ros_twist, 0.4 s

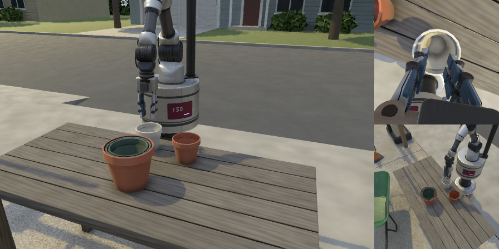R 348 -233 178, 5 -3 -100, -59 -81 0, 36. Camera 1500 -553 626, -84 37 -39, 40 92 0

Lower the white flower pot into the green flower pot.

twist: {linear: {x: -0.013, y: 0.007, z: -0.028}, angular: {x: 0.00, y: 0.02, z: -0.01}}
gripper: {position: 0.036}
